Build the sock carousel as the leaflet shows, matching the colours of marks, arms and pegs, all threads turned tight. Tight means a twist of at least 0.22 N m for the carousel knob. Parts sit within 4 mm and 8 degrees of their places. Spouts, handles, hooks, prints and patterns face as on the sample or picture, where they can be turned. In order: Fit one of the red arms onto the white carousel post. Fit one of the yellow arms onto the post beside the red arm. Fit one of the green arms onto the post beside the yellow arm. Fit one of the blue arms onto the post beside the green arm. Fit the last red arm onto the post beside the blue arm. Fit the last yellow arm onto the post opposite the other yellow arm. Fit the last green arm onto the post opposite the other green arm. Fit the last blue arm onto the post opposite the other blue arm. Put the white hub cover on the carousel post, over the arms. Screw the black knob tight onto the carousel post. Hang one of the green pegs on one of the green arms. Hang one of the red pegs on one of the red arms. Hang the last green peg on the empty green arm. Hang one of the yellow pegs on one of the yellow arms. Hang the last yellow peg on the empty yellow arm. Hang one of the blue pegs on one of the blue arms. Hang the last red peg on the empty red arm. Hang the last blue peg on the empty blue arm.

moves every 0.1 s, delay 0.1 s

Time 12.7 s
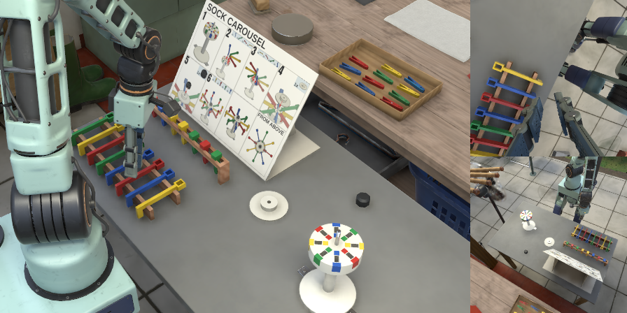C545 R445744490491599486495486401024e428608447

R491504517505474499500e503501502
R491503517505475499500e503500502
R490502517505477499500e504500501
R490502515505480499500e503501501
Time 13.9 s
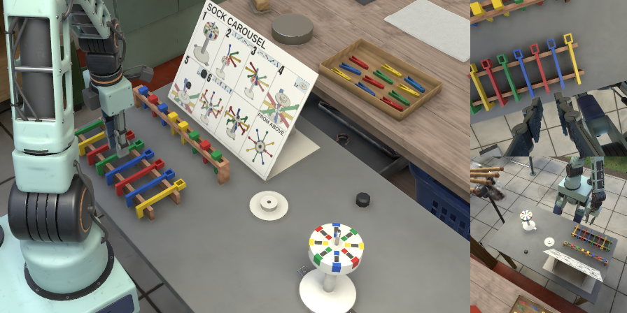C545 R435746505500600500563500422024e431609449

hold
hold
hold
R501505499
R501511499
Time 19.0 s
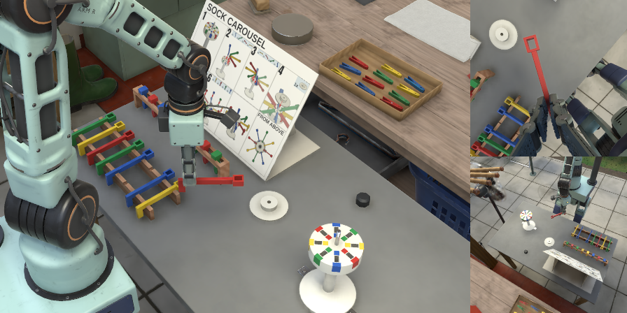C545 R482731467499600501498500400007e436602421

R546486475499517499500
R546486476499517499500
R546486477500516499500
R545486477500516499500
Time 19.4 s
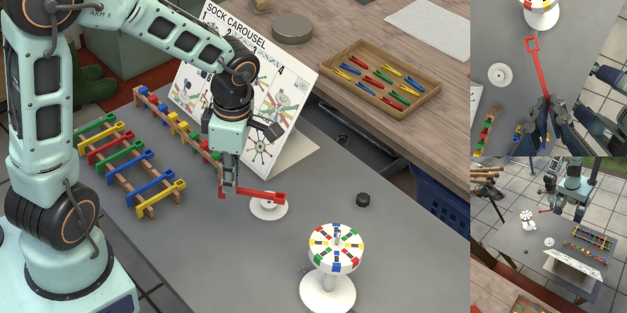C545 R502725456499600500472500404007e441603423

R545486477499517499500
R545486477499517499500
R546487476500517499500
R545489476500516500500
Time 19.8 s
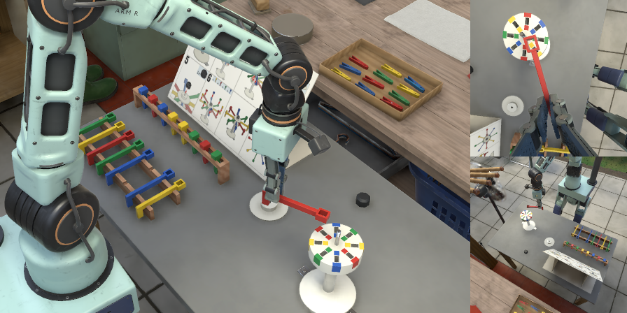C545 R522718446500600500448500415007e450605428

R546492476499516500500
R547496476499516499500
R545505477500514499500
R540514479500510499500
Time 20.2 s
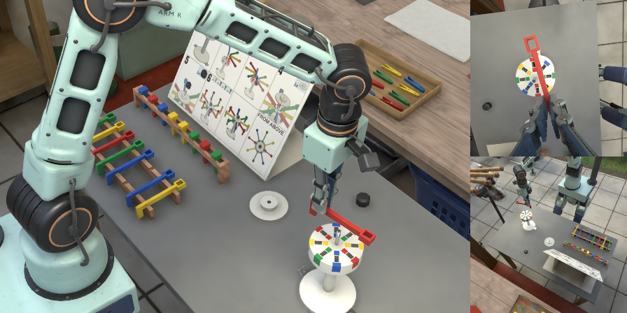C545 R543715435499600500429499430007e465611434

R530525484500506499500e531520511
R518532490500503499500e523517509
R508527496
R502517500
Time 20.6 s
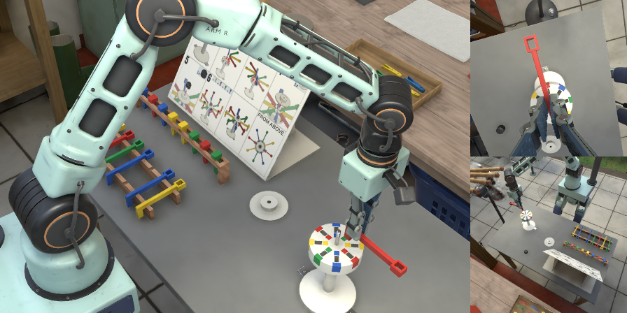C545 R554727429499600500423499436007e476619437

R499509500500500499500
hold
hold
hold
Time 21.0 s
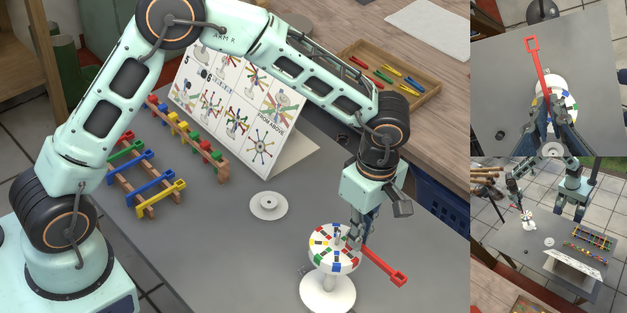C545 R554730429500600500423500436007e477619438

R501501499
R501502498
R501503498
R501504498
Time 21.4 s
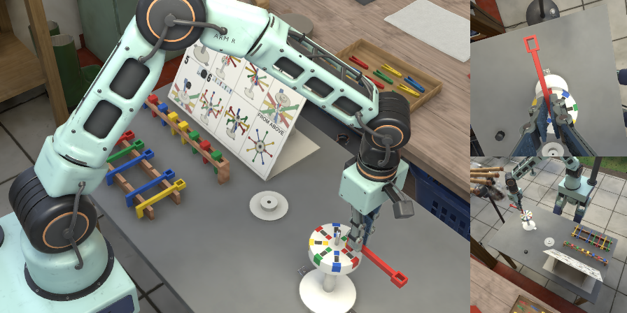C545 R555731429500600500423500436007e477620438

R501507498
R501509499
R501511500
R500512500
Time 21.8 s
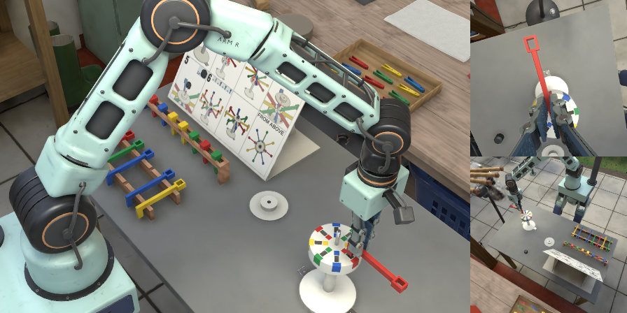C545 R555734428500600500423500436007e479621438

R500512500
R500511500
R500509500
R500506500
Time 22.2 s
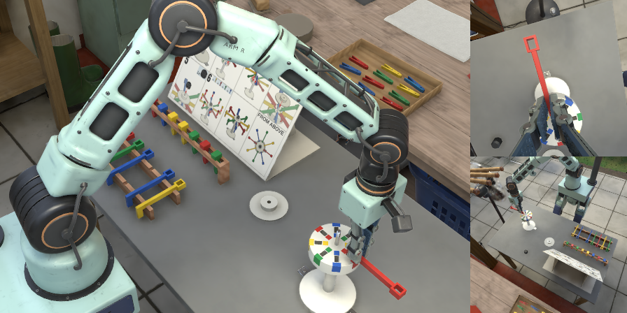C545 R555739428500600500423500436007e481623438

R500503500
hold
hold
R500501500499500500517
hold
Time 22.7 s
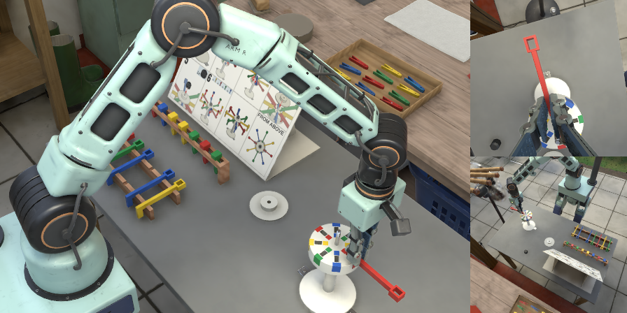C545 R555740428500600500423500436007e481623439

hold
hold
hold
R500500500
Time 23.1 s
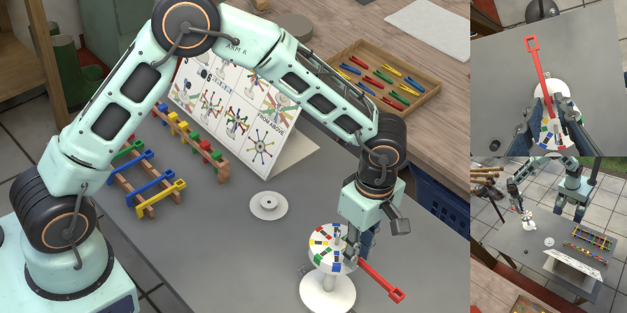C545 R555740428500600499423500436024e482623439

R500497500
R500490500
R497481502
R491472505500499500500
R480473512500496500500
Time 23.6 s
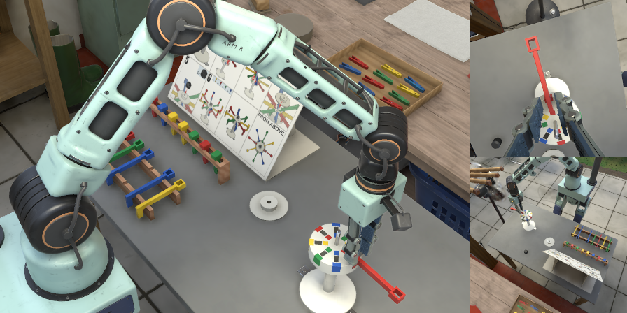C545 R554734428500600499423500436024e477620438

R467482520500492500500
R458493525500487501500
R454502527500482501500
R454509527500479501500
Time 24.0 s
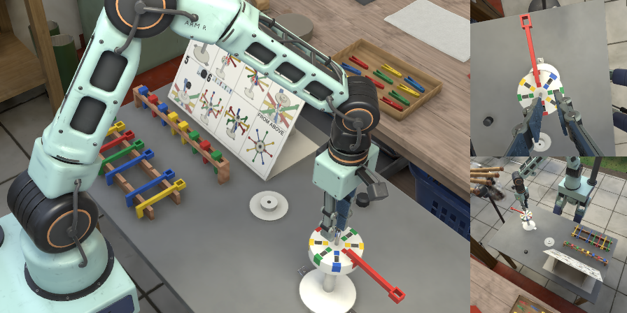C545 R539728437501600500434500425024e462611436

R454513527500479501500
R455513526500479501500
R455513526500479501500
R455514526501479501500
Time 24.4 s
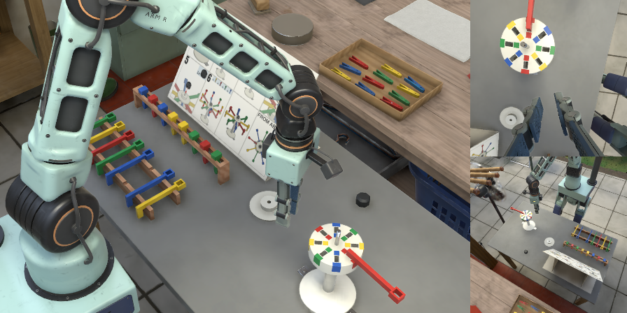C545 R519733449501600499462500408024e452607433

R454514527501479501500
R455513527500480500500
R455513526500479500500
R455514526500479501500
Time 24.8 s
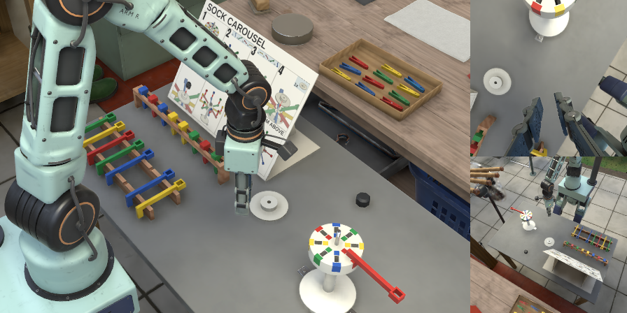C545 R498739461501600500493500400024e445605432

R456514526500479501500
R455514527501479501500
R455513526501479501500
R455514526500479501500
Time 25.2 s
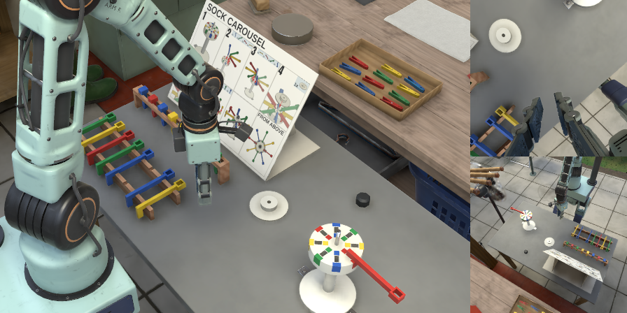C545 R478746473501600500526499403024e441605436

R456515526500480501500
R456518527501480501500
R458522525501481501500
R465527522501486501500
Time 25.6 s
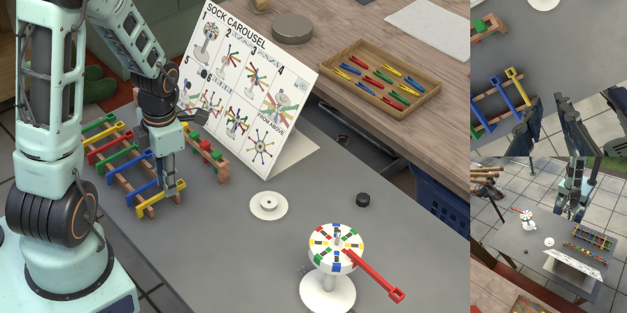C545 R458753484501600500554499416024e439608446

R474533516501491501500
R484531510
R494523504501499500500
R499512501
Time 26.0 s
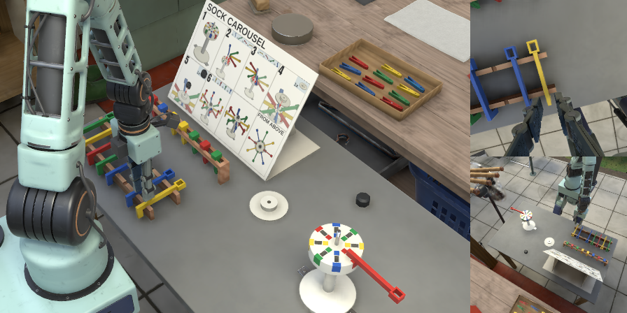C545 R448766490500600500564500423024e439615460

R500505499
hold
hold
hold
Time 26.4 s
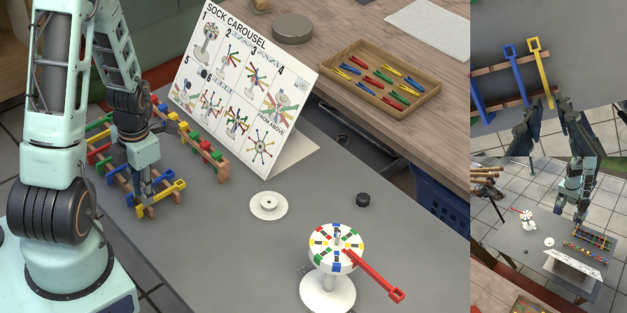C545 R448769490500600501564500423024e439616461

R501503500
R501506500
R501509500
R501510500
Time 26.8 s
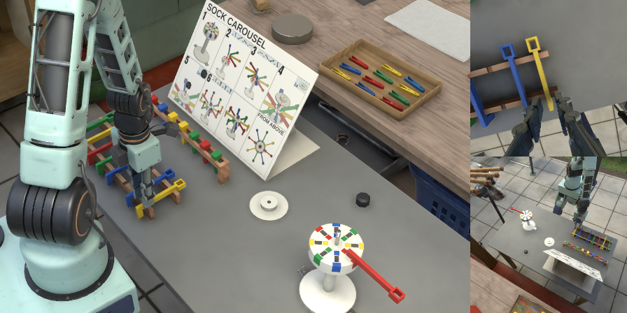C545 R448771490500600500564500423024e440618463

R500509500
R500506500
R500504500
hold
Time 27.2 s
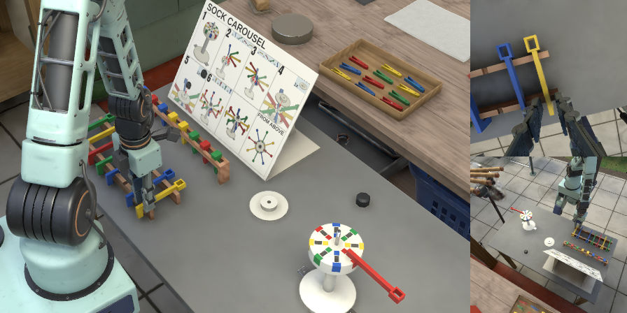C545 R448774490500600501564500423024e441620466

hold
hold
R500500500499499500476
hold
R500500500500500500500
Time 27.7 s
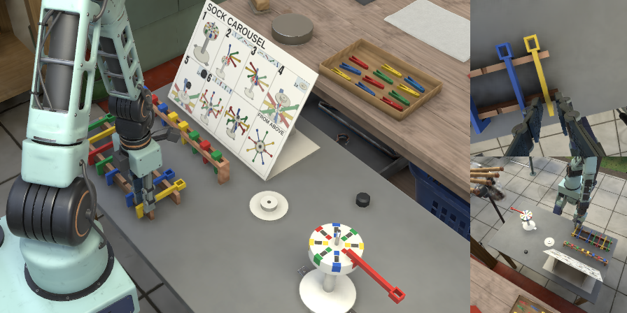C545 R448774490500600500565500424018e441620466

hold
hold
hold
hold
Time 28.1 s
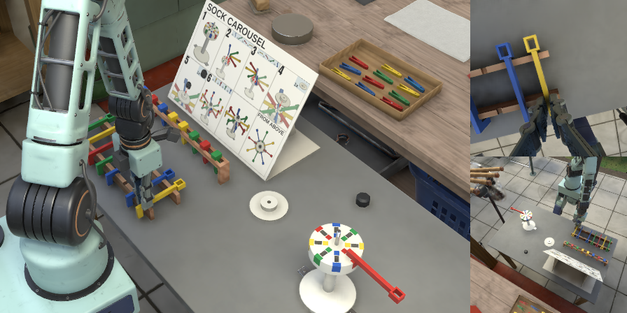C545 R448774490500600500564500423007e441620466

hold
hold
hold
R500493500
R500484500
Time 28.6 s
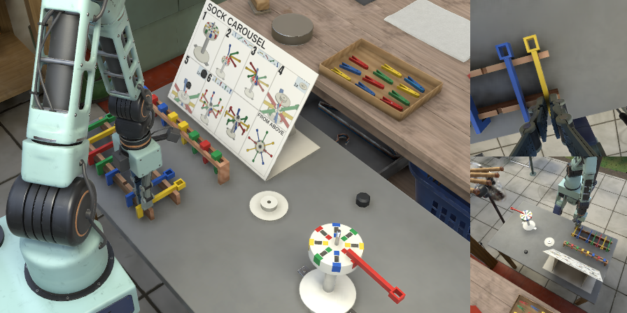C545 R448773490500600500564500423007e441619465

R502471498
R504462495500501500500
R510456489500504500500
R517455481500506500500
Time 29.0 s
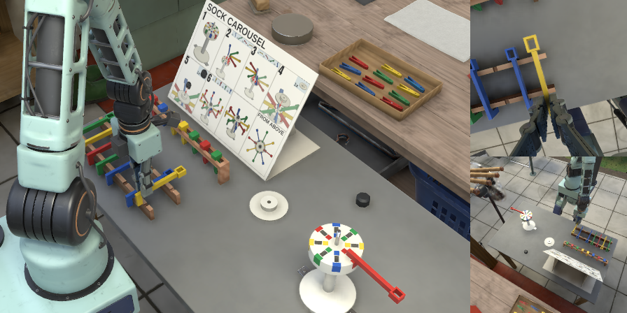C545 R450757488500600501562500422007e437609449

R524461473499507501500
R529468469499509501500
R535477469499510500500
R540481471499510499500
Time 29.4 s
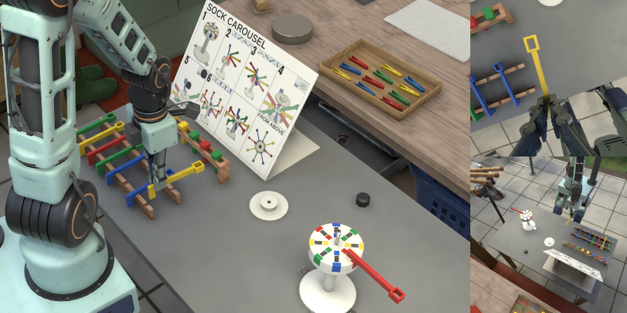C545 R463743475499600501552501415007e436603429

R544483473499510499500
R547483476499509499500
R549483479499510500500
R549484480499510500500
